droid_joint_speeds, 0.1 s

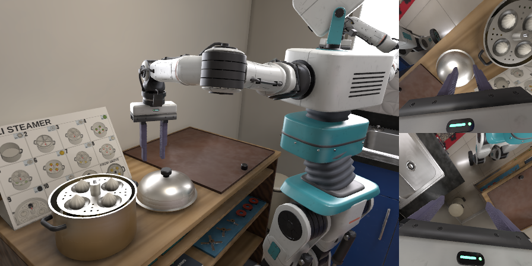R joints 146 75 -107 118 -59 115 -112, 300 -350 396, 0 0 -100, 34 94 0, 128. L joints 69 116 -75 116 96 -82 -7, 239 550 192, 0 1 -100, 13 99 1, 46. Torso joints 396. Base. Camera -519 868 558, 80 -51 -33, -52 -85 5

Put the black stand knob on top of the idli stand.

[0.01, 0.01, 0.00, 0.01, 0.00, 0.01, 0.00, 0.00, -0.10, -0.22, 0.18, 0.79, -0.14, 0.05, 1.19, 0.64, 0.000, 0.000, 0.000, 0.00]
